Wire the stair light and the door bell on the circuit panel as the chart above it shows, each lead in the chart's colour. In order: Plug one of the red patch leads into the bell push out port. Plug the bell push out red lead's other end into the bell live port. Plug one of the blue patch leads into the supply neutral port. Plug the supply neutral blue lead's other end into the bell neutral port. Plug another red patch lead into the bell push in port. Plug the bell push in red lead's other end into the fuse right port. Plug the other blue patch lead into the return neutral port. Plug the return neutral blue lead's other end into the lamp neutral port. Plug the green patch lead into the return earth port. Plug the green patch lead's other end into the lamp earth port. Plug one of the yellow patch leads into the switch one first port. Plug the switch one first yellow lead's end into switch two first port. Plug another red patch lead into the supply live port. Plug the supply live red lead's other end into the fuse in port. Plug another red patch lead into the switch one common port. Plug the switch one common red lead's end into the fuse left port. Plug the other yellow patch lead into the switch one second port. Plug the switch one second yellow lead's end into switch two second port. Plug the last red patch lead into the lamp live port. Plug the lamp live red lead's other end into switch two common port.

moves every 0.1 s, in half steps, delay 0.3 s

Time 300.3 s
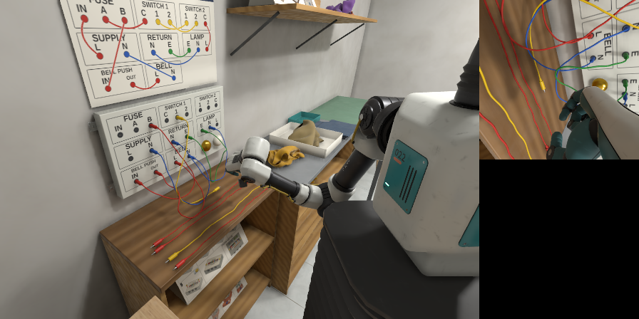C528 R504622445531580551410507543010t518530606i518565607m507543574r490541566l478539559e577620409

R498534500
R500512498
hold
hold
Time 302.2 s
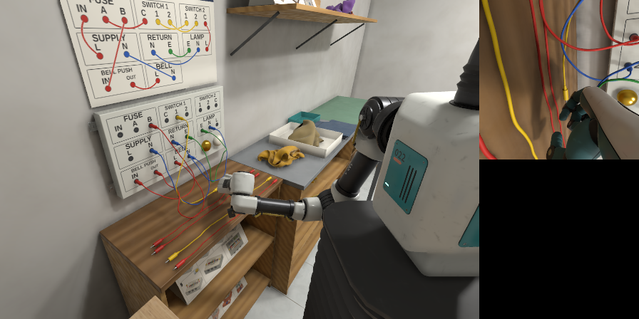C528 R492644453532570564410502543010t518530606i518565607m507543574r490541566l478539559e576622402

R450502534510502501500
R456504531508502501500
R469510523
R484518514
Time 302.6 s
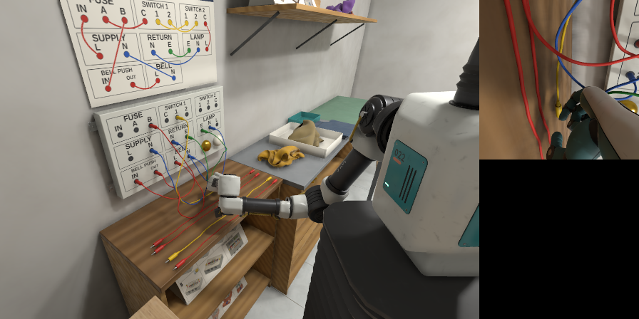C528 R483645460533566568411498545010t518530606i518565607m507543574r490541566l478539559e568620404

Ri500500501
R504518498
R504518496i500501503
hold
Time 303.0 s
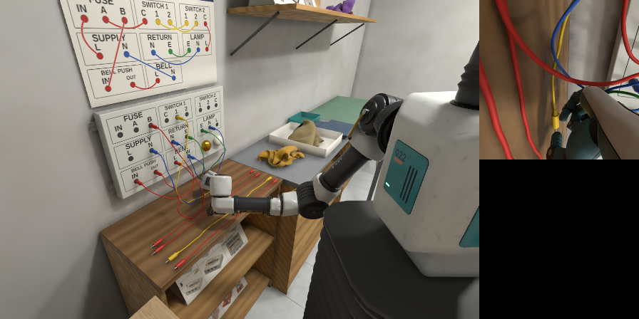C528 R477646465532564570411495545009t518530606i518564606m507543574r490541566l478539559e560617405

Ri499502504
R504510496498502496500
R502498498498504496500i499502504
R496492502498510496500i499502504
